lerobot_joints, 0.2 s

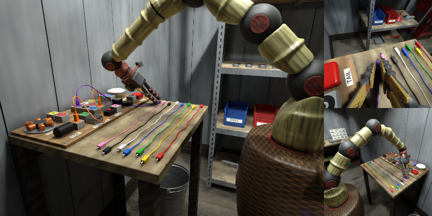R joints 0 45 5 80 -37 82 -57, 618 -169 26, -42 -59 -69, -90 37 22, 14. Torso joints 78. Base. Camera 191 737 310, 37 -87 -31, -92 -39 0
{"j1.pos": 0.4, "j2.pos": 44.8, "j3.pos": 5.3, "j4.pos": 80.3, "j5.pos": -36.9, "j6.pos": 82.1, "j7.pos": -56.9, "grip.pos": 11, "t1.pos": 77.5, "forward.pos": 0.0, "left.pos": 0.0, "turn_left.pos": 0.0}

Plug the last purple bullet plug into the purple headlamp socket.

{"j1.pos": 0.4, "j2.pos": 44.5, "j3.pos": 5.4, "j4.pos": 80.7, "j5.pos": -37.0, "j6.pos": 81.5, "j7.pos": -56.9, "grip.pos": 11, "t1.pos": 77.5, "forward.pos": -0.1, "left.pos": 0.0, "turn_left.pos": 0.0}
